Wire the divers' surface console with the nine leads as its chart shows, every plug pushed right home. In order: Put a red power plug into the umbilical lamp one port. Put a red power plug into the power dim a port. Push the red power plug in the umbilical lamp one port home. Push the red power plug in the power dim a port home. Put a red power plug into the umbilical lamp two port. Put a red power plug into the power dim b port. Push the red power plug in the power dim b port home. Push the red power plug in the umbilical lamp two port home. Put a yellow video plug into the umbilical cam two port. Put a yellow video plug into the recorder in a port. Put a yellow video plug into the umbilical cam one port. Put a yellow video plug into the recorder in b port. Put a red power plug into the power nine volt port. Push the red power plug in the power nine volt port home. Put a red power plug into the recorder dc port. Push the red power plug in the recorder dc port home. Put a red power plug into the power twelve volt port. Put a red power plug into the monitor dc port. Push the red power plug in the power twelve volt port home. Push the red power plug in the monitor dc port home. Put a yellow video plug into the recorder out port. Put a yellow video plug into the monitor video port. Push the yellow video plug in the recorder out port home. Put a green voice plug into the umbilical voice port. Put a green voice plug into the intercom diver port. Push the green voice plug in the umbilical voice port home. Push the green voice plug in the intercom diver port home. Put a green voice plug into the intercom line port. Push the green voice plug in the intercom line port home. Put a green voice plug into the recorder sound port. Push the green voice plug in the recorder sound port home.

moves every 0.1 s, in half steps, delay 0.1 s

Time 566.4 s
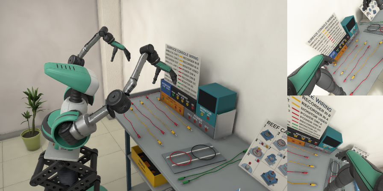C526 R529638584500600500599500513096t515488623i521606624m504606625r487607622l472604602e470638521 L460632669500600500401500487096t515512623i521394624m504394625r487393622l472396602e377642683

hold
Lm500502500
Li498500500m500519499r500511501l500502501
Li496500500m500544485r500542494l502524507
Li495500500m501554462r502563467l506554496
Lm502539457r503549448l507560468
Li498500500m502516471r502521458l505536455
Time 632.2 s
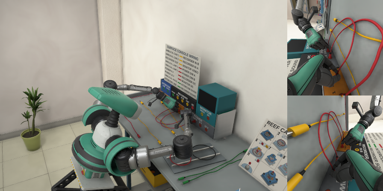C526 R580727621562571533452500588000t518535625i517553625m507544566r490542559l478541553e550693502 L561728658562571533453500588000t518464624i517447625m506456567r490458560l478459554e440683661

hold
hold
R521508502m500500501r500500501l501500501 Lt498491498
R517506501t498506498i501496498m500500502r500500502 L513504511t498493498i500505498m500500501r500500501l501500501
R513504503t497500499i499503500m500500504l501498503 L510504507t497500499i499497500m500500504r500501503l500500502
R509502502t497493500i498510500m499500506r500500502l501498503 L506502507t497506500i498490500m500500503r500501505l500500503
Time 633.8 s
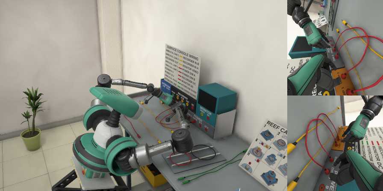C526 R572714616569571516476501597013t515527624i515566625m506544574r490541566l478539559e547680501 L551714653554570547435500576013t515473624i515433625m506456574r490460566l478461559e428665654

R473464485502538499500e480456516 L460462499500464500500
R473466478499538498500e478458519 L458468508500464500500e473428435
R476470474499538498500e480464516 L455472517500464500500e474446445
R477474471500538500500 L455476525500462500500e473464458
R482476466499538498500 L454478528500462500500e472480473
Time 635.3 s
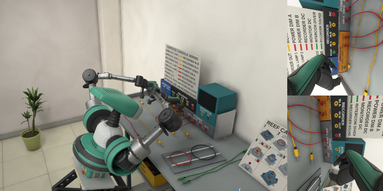C526 R556694588550569448572500569013t515527624i515566625m506544574r490540566l478540559e532658513 L514695673492569572401500488013t515473624i515433625m506456574r490460566l478461559e409654642

R485476463499538498500 L454480530501464502500e499504504
R485478463499536498500 L455480531500464500500
R489482468498530501500 L464484527500470500500
R492484477498524501500 L474486518502478501500
R496492487 L486490508
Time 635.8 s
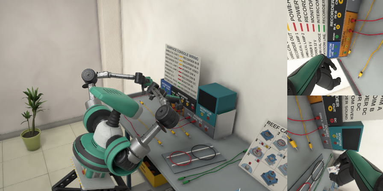C526 R552689579533569435589500546013t515527624i515566625m506544574r490540566l478540559e529656515 L503690680472568567408500461013t515473624i515433625m506456574r490460566l478461559e409653641

R498498494499504498500 L494496502500496500500
hold
R500498500500500500500 L500500500
B500501500
B503509500
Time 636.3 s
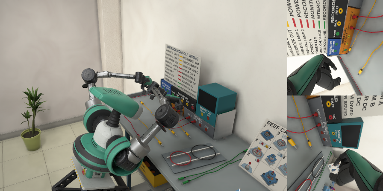C526 R552688578532568434590500544013t515527624i515566625m506544574r490540566l478540559e528656515 L502690681470568567409500460013t515473624i515433625m506456574r490460566l478461559e409653641

R498500501 B508524500
B513538500
B515545501
B514543501
B511533500
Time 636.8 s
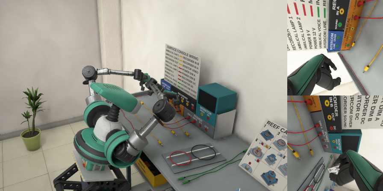C526 R548689599532568434590500544013t515527624i515566625m506544574r490540566l478540559e525656535 L498691701470569566409500459013t515473624i515433625m506456574r490460566l478461559e406653660

B505516500
hold
hold
hold
hold
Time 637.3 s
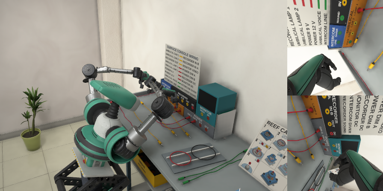C526 R548688601532569435590500544013t515527624i515566625m506544574r490540566l478540559e525656539 L498689703470568567409500460013t515473624i515433625m506456574r490460566l478461559e405653664

hold
hold
hold
hold
hold
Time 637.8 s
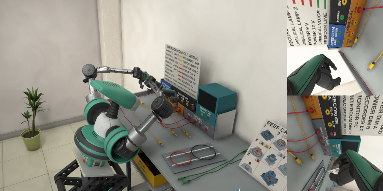C526 R548689602532568435590500544013t515527624i515566625m506544574r490540566l478540559e525656539 L498690704470568567409500459013t515473624i515433625m506456574r490460566l478461559e405653664

hold
R500520500 L500520500
R499542498 L500540500
R502558499 L501558502
R502562501e512516505 L501562502
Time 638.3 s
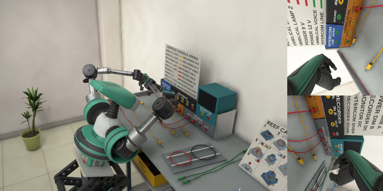C526 R548696602532568435590500544013t515527624i515566625m506544574r490540566l478540559e527658539 L498697704470568567409500459013t515473624i515433625m506456574r490460566l478461559e405654666

R502564499e510514506 L500564500
R499564498e504508507 L500564500
R500566500e498502509 L500564500
R500564500e501508512 L500566500
R500556500 L501558502
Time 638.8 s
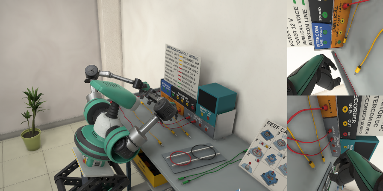C526 R548713602532568434590500544013t515527624i515566625m506544574r490540566l478540559e528661541 L498714704470568567409500459013t515473624i515433625m506456574r490460566l478461559e408657669

R502548499500500500500 L500546500
R502528499 L500526500
hold
R498498499
hold
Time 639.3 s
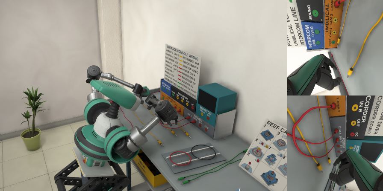C526 R548720602532568434590500544013t515527624i515566625m506544574r490540566l478540559e530663542 L498721704470568567409500459013t515473624i515433625m506456574r490460566l478461559e410658671

hold
hold
R500516500t500502500i500499500 L499516498
R498534501t501508499i501494499m500500499r500500499l501500499 L498534499500496500500t500495499i500503500
R498548501t500502500i500498500m499500500r501500500l501500500 L498548501500494500500t500499500i500500501
R500552500t500507498i501493498m500500498r500500499l500500499e506516513 L500550500502494499500t500498500i500501500
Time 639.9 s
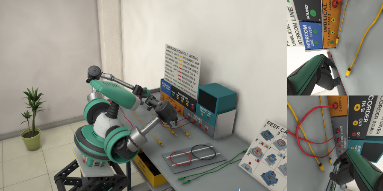C526 R548725602532568434590500544007t516531624i516563625m506544574r490540565l479540559e531666544 L498726704469568566409500458011t515471624i515434625m506456574r490460566l478461559e413659672

R500546500t499497501i499502501m500500501r500500501l500500501 L500546500t501492498i501508498m500500498r500499498l501500499
R499536498 L499536498500498500500t500499500i500503499m500500501r500499500l501500500
R498528499t500495501i499504501 L499526498t500494498i500507498m500500499r500500499l500500499
R500520500 L500518500t499505501i499496501m500500501r500500501l500500501
L500510500
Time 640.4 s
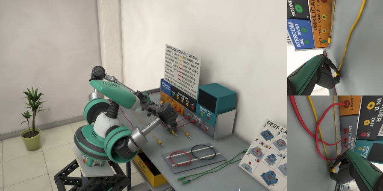C526 R548735602532568434590500544010t514529625i515565625m506544574r490540566l479539560e532669546 L498736704467568566410500455004t515466623i516439624m507456573r491460565l479461559e417660674

R500506500500500500500 Lt500506502i499495502
Li499495502
Rt501503500i500497500 Lt501499501i499497502
Rt501505500i500495500 Lt501494500i500502501
Ri501495500 Lt501493500i500503501
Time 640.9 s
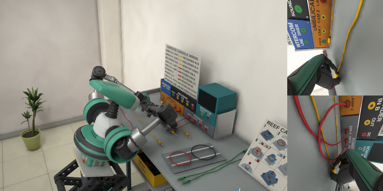C526 R548735602533568434590499544009t514530624i515565626m506544575r490540566l479539560e532670547 L498735704468568566410501455009t514471625i515439625m507456574r491460566l479461560e418660674

Rt501505500i501494500 Lt501493499i500505500
Rt501504500i501493500 Lt501498499i500502499
Rt501504500i501492499 Lt501492497i501508497m500500499r499500499l500500499
Rt501500500i501492499 Lt502485495i502514495m500500497r500500497l500500497
Rt501507498i502488497m500500499r500500499l500500499 Lt502482494i503517493r500500497l501500497
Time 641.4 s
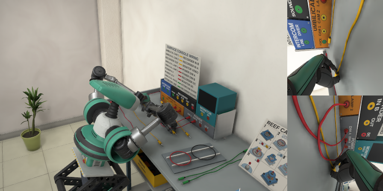C526 R548735602533568435590499544003t514535625i515562627m506544575r490540566l479539560e532669547 L498735704468568566410501456003t514466624i516441625m507456573r490460565l479461559e418660674

Rt502514496i503481494m500500497r500500497l500500497 Lt502484495m500500497r500500497
Rt502519493i504477491 Lm500500497r500500497l501499498
Ri504477491m500500497r500500497l501501497 Li503517494m500500497l500500498
Rt502517494m500500497r500500497 Lm500500497r500500497l500500498
Rm500500497r500500497l501501498 Lm500500497l500500498
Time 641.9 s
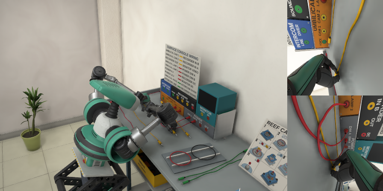C526 R548735602533568435590499544000t515537624i515561627m506544571r490540563l479540556e532669547 L498735704468568566410501456002t514465624i516441625m507456568r490460561l479460555e418661674

Rm500500497r500500497l500500498 Lm500500497r500499497l500499498
hold
R498506499i504476491m500500497r500501497l500500498 L498506501t502484494i503518493m500500497l500499498
R496496501t502518493m500500497l500501498 L506496500r499499499
R493482504 L512482499
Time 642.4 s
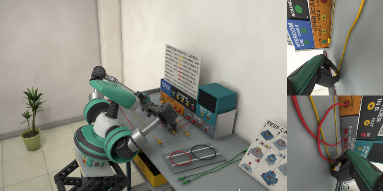C526 R548735602533568434590499544001t515537624i515561627m506544566r490541558l479541552e532669547 L498735704468568566410500456002t514465624i516441625m507456564r490459557l478459552e418660674

R479470498m500500497r499501498l500501498 L502466491
R461464488t501513496i503482494 L483456478t501489497i502513496m500499499r500499499l500499499
R442460477500496500500t501509498i502487496m500501498r500501499e482466488 L472454466500504500500t501493498i502509497
R434460473500492500500r500502499e475456484 L474454466500510500500r500499499e446494484
R446464478498482499500t501511497i502487496e480462481 L490454478500522500500t501491498e445504489
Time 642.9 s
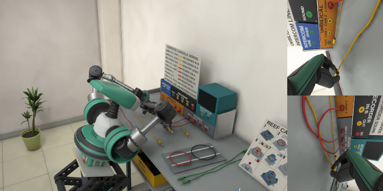C526 R537726598535568436588499547003t514535625i515560627m507545563r490542556l478542551e528662544 L495725698470568567409500459003t514466624i516441625m507455562r490458556l478458551e409658671

R465470487497474497500t502514495i503485495e489474476 L507458494500530500500t501492498e445516497
R482476495497470497500t502512496i502487496e494480473 L514464504500534500500i500508498
R492482500497468497500t502511496i502488496 L510470507501536502500t502490497i501509497
R494482502497468497500 L500468508501536502500t502489496i502511496
R494482502497468497500t501511497 L493466506500536500500t502487496i502513495
